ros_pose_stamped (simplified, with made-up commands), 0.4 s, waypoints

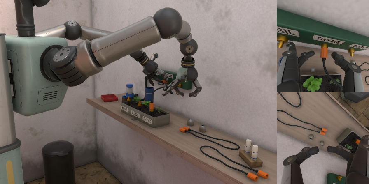R 604 -386 1011, 14 7 -99, -37 93 1, 20, tips 0 -20 129, 23 101 131, 0 18 130, -23 108 124. L 795 -119 1022, 58 -37 -72, -26 -93 27, 47, tips 0 33 145, 23 -83 144, 0 -31 146, -23 -77 145. Base. Camera -482 -989 1349, 75 61 -25, 64 -77 1
right_pose: {position: {x: 0.6044, y: -0.3862, z: 1.0110}, orientation: {x: -0.188, y: 0.979, z: 0.022, w: 0.073}}
right_gripper: {position: 0.0197}
right_thumb: {thumb_x: 0.0000, thumb_y: -0.0196, thumb_z: 0.1290}
right_index: {index_x: 0.0230, index_y: 0.1011, index_z: 0.1306}
right_middle: {middle_x: 0.0000, middle_y: 0.0178, middle_z: 0.1305}
right_ring: {ring_x: -0.0230, ring_y: 0.1077, ring_z: 0.1240}
left_pose: {position: {x: 0.7948, y: -0.1187, z: 1.0216}, orientation: {x: 0.924, y: -0.078, z: 0.331, w: 0.174}}
left_gripper: {position: 0.0466}
left_thumb: {thumb_x: 0.0000, thumb_y: 0.0332, thumb_z: 0.1447}
left_index: {index_x: 0.0230, index_y: -0.0832, index_z: 0.1436}
left_middle: {middle_x: 0.0000, middle_y: -0.0311, middle_z: 0.1464}
left_ring: {ring_x: -0.0230, ring_y: -0.0774, ring_z: 0.1450}
base: {forward: 0.0000, left: 0.0000, turn_left: 0.000}

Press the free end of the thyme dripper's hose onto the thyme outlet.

right_pose: {position: {x: 0.6055, y: -0.4118, z: 1.0537}, orientation: {x: -0.189, y: 0.979, z: 0.022, w: 0.073}}
right_gripper: {position: 0.0196}
right_thumb: {thumb_x: 0.0000, thumb_y: -0.0195, thumb_z: 0.1291}
right_index: {index_x: 0.0230, index_y: 0.1034, index_z: 0.1283}
right_middle: {middle_x: 0.0000, middle_y: 0.0177, middle_z: 0.1306}
right_ring: {ring_x: -0.0230, ring_y: 0.1108, ring_z: 0.1178}
left_pose: {position: {x: 0.7660, y: -0.0878, z: 1.0711}, orientation: {x: 0.924, y: -0.079, z: 0.331, w: 0.174}}
left_gripper: {position: 0.0464}
left_thumb: {thumb_x: 0.0000, thumb_y: 0.0331, thumb_z: 0.1448}
left_index: {index_x: 0.0230, index_y: -0.0881, index_z: 0.1399}
left_middle: {middle_x: 0.0000, middle_y: -0.0315, middle_z: 0.1462}
